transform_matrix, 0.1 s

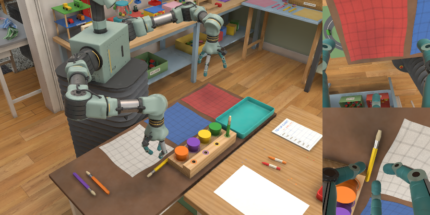R 470 -366 98, -1 -1 -100, -83 56 0, 34, tips 0 -30 147, 19 11 146, -20 12 146. L 517 231 204, 0 0 -100, 0 -100 0, 142, tips 0 82 147, 71 -41 147, -71 -41 147. Base. Camera 869 -1228 1009, -32 74 -59, 92 39 -1
right matrix: -0.556 -0.831 -0.006 0.470 -0.831 0.556 -0.014 -0.366 0.016 -0.003 -1.000 0.098; gripper: 0.034; thumb: 0.000 -0.030 0.147; index: 0.019 0.011 0.146; middle: -0.020 0.012 0.146
left matrix: 1.000 0.001 0.000 0.517 0.001 -1.000 0.000 0.231 0.000 0.000 -1.000 0.204; gripper: 0.142; thumb: 0.000 0.082 0.147; index: 0.071 -0.041 0.147; middle: -0.071 -0.041 0.147
base: 0.000 0.000 0.000

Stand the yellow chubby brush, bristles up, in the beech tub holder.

right matrix: -0.450 -0.893 0.000 0.473 -0.893 0.450 -0.006 -0.369 0.005 -0.003 -1.000 0.078; gripper: 0.026; thumb: 0.000 -0.023 0.146; index: 0.015 0.009 0.145; middle: -0.016 0.010 0.145
left matrix: 1.000 0.001 0.000 0.518 0.001 -1.000 0.002 0.231 0.000 -0.002 -1.000 0.204
